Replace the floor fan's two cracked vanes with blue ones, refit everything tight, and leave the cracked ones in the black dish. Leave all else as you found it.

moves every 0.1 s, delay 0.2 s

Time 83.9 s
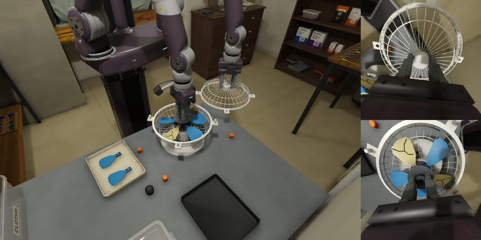C543 R501623386500600500446500584025e474502400 L553625439500600500599500488041e532504456

R480492471500510500500
R473504461500513500500
R471510456500514500500
R470511454499514500500
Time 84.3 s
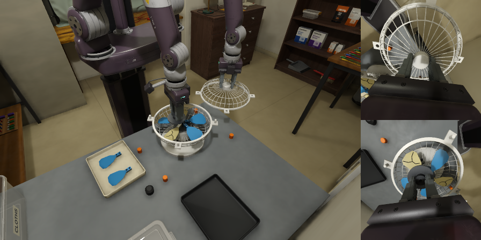C543 R492620374501600501459500591025e467500392 L553625439500600500599500488041e532504456

R469511454499515501500
R468511454499515501500
R469511454499515500500
R469511454499515500500
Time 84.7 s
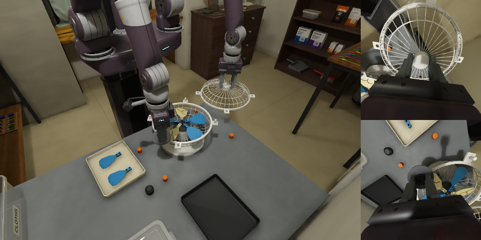C543 R479625354500600501481499598025e459505378 L553625439500600500599500488041e532504456

R470512454499514501500
R470513455499514501500
R471517455498515501500
R472522458498515501500
